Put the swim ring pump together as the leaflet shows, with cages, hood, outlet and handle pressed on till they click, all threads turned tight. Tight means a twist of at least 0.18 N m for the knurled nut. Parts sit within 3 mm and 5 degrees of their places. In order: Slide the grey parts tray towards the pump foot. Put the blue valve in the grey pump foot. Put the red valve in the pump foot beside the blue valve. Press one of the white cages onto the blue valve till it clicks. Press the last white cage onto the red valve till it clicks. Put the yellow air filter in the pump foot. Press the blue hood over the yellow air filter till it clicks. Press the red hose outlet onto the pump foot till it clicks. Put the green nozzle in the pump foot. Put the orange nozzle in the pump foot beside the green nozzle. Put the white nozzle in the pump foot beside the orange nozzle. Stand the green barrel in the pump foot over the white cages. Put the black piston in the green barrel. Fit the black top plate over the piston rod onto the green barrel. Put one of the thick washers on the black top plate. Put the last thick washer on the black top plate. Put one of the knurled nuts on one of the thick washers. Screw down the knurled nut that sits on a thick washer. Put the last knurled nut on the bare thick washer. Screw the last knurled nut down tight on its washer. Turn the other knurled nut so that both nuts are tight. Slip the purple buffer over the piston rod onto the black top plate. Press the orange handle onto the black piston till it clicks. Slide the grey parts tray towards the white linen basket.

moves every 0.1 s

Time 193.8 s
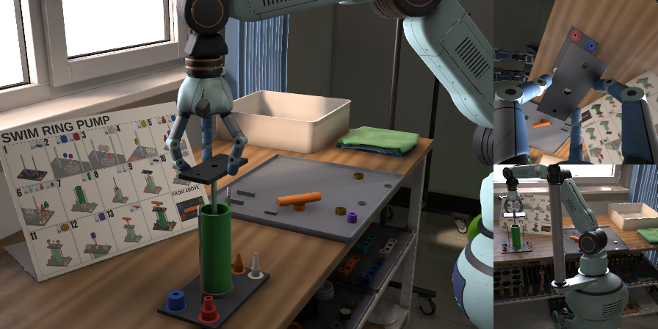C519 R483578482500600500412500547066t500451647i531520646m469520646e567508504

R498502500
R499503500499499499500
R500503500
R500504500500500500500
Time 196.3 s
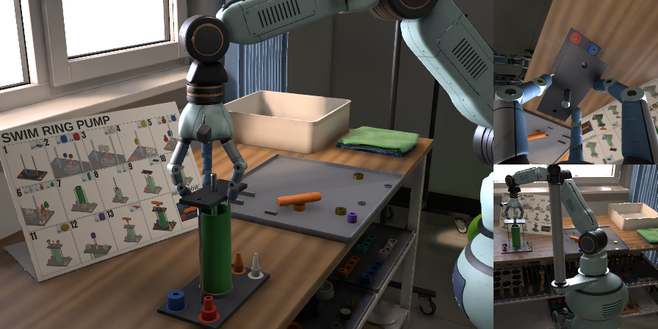C519 R483589482499600495412502547066t500451647i531520646m469520646e566509506

R500505500
R500505500
R500505500
R500505500
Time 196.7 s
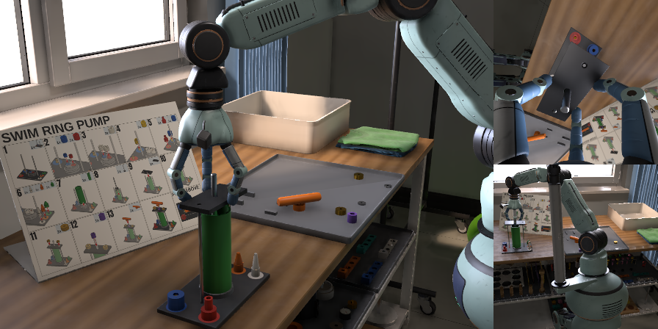C519 R483592482499600495411502547066t500451647i531520646m469520646e565509506

R500504500
R500504500
R500505500
R500505500
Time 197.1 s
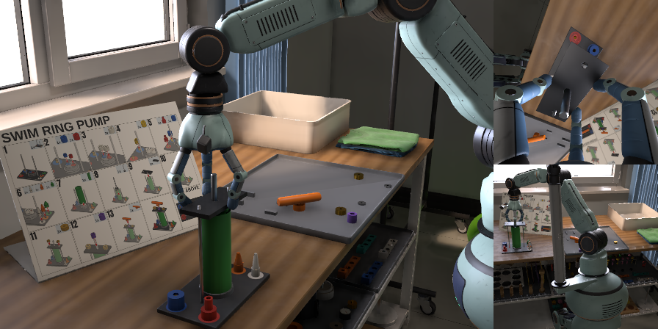C519 R483594482500600495412502547066t500451647i531520646m469519646e565510506

R500505500
R500506500
R500499500
hold
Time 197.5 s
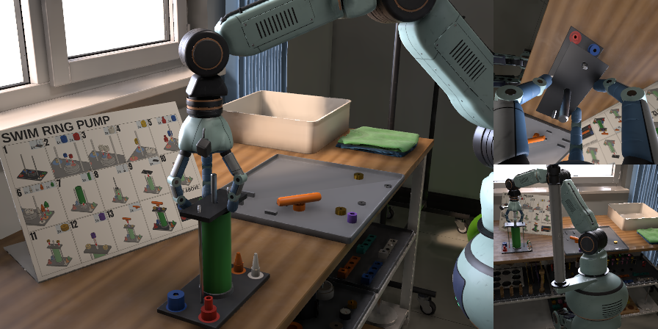C519 R483594482500600495412502547066t500451647i531520646m468520646e565510505

hold
hold
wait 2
R500494500
R500488500
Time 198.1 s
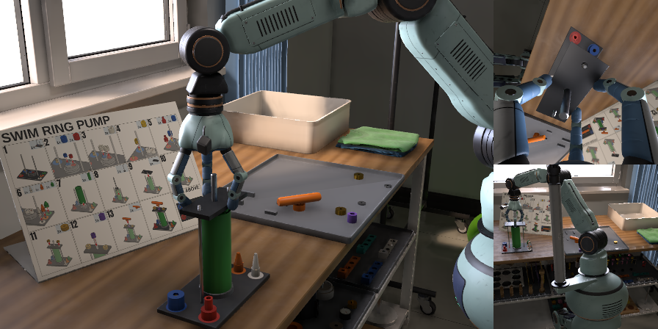C519 R483593482499600495412502547066t500451647i531520646m468520646e565509506

R500487499
R500489499
R500492500
hold
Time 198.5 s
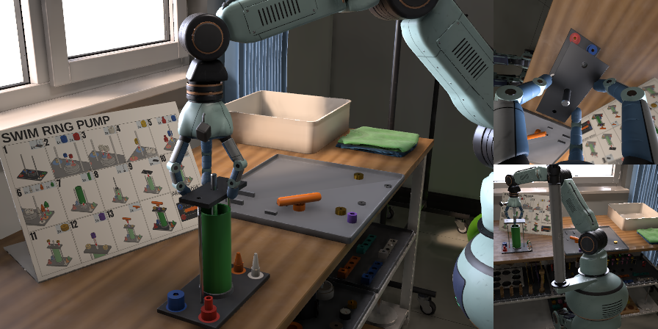C519 R483588482499600495412502547066t500451647i531520646m468520646e566509506

hold
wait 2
R500500500501500501500
R500501500503499502500
R500502500503499502500
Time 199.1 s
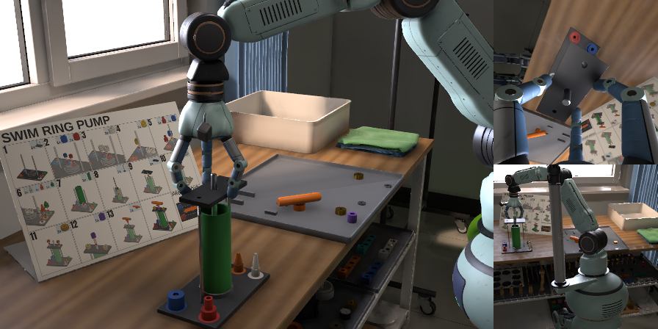C519 R483589482498600497411500546066t500451647i531520646m468520646e566508505

R500502500
R500503500
R500504500
R500504500
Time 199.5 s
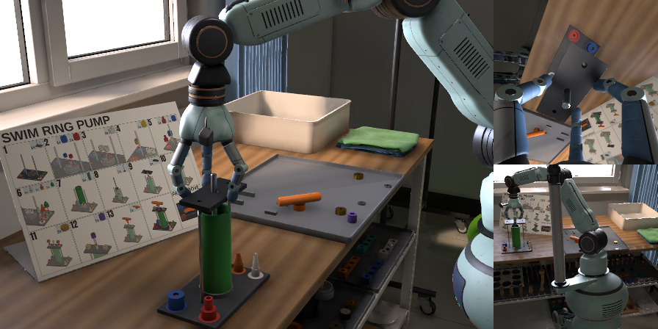C519 R483590482497600498411498546066t500451647i531520646m468520646e566508505

R500504500
R500505500
R500505500
R500505500
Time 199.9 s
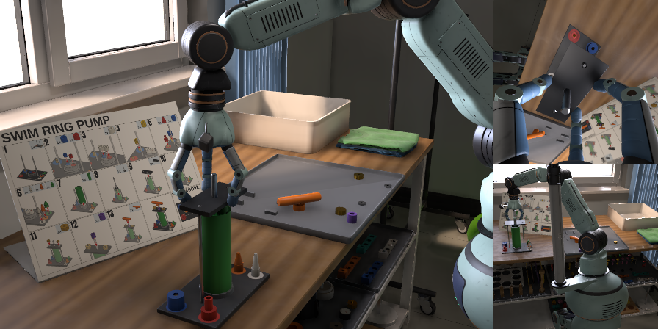C519 R483592482497600498411498546066t500451647i531520646m468520646e566509505

R500505500
R500505500
R500504500
R500504500
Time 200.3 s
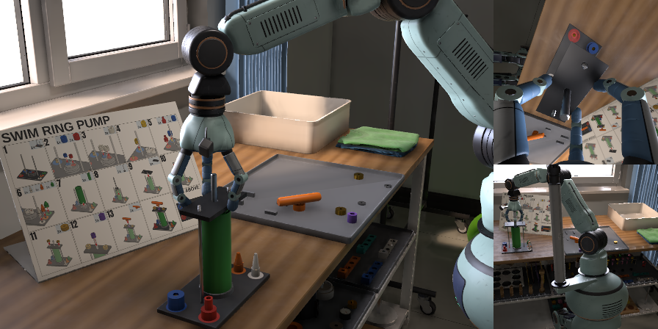C519 R483594482497600498411498546066t500451647i531520646m468520646e566509505

R500505500
R500504500
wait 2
R500500500t500513498i499492499m500493499
Rt500504500i500497500m500498500
Rt500499500i501501500m499501500
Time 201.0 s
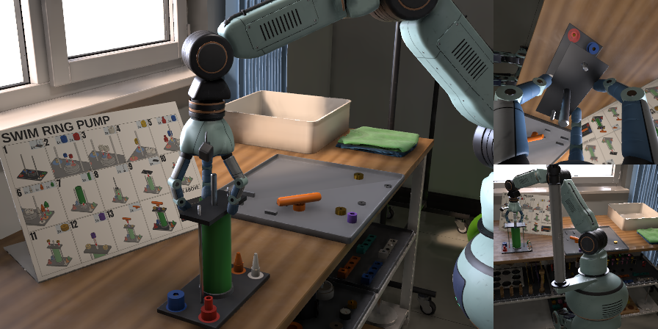C519 R482596482497600498411498546067t500450647i531521646m469520646e565509505

Rt500497500i503502500m497502500
Rt500495500i505502500m495502500
Rt500491499i516506500m485507500
Rt500494500i513505501m487506501
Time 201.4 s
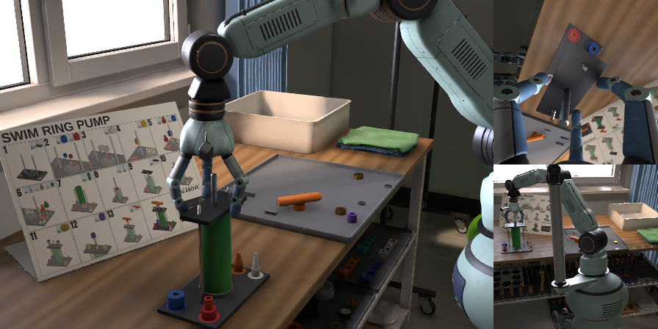C519 R482596482497600498411498546084t500443647i540524646m460524646e565509505

Rt500501500m491504501
Rt500505500i503501500
hold
hold
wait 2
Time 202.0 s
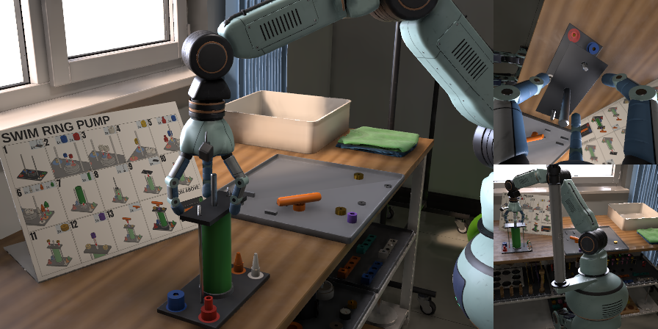C519 R482596482497600498411498546090t500447647i545527647m454527647e565509505

R500494500
R500489500
R500491500
hold
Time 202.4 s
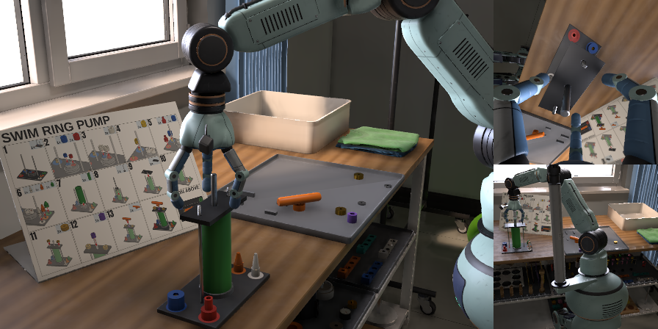C519 R483592482497600498411498546090t500447647i545527646m454527647e566509505

hold
hold
R502491503t500512500i490494500m510494500
R505483508
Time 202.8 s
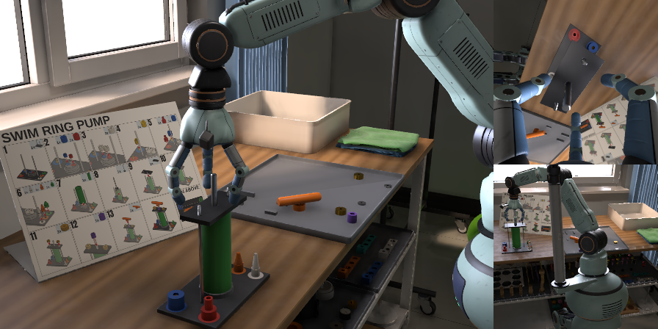C519 R483590483497600498411498546080t500452647i542524647m458524647e566508505

R512481520t500512500i490494500m510494500
R520484531t500512500i490494500m510494500
R528492538t500512500i490494500m511494500
R534501541501500499500t500512500i490494500m511494500
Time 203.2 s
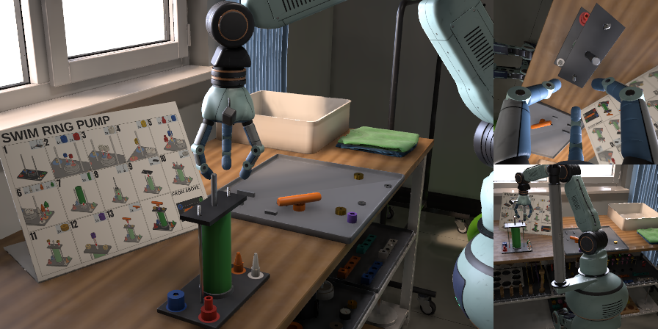C519 R493585497497600498411498546051t500468647i530517647m471517647e576501511

R536507542t500512500i490494500m511493500
R536509541t500510500i490494500m510494500
R536510541t500503499i496497499m505497498
R536511540t500503500i497498500m504497500
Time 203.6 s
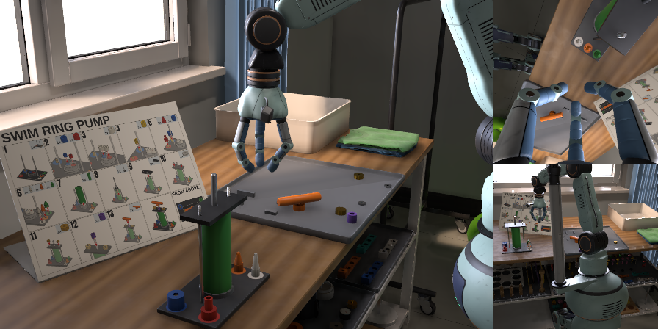C519 R509589515497600498411498546030t500477646i521512646m481511646e589493517

R537512541t500503499i497498498m504498498
R536512540501500499500t500508498i492495497m509495497
R536511541t500501500i498499500m502499500
R535511541t500503499i495497499m505497499
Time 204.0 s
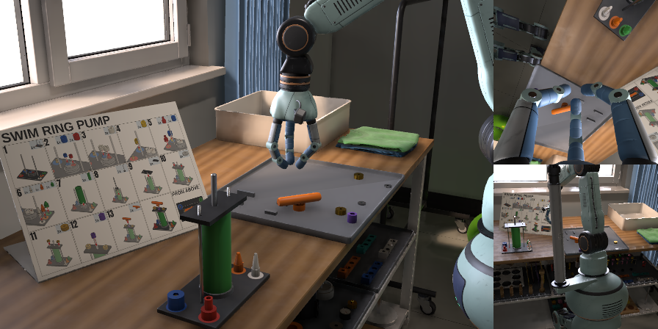C519 R524594533497600499411498546020t500482645i516509645m486508645e600490520

R534511542501500499500t500497501i502501502m496502502
R534510543t500498501
R533509543
R532509543
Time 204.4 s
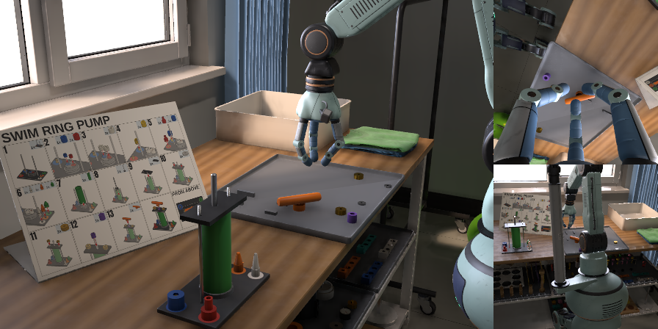C519 R537598549498600499411499546023t500480646i517510646m483510646e605488520

R532511545501500499500
R532512544
R533515542
R535519539
